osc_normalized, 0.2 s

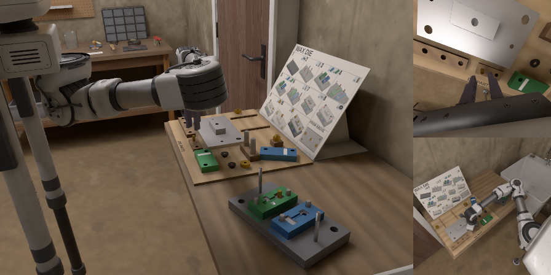R 584 123 74, 0 0 -100, 49 -87 0, 26. Base. Camera 305 -868 519, 28 86 -43, 94 -33 -5

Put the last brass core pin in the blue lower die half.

[-0.002, 0.003, -0.119, 0.000, 0.000, 0.000, 0.53, 0.000, 0.000, 0.000]
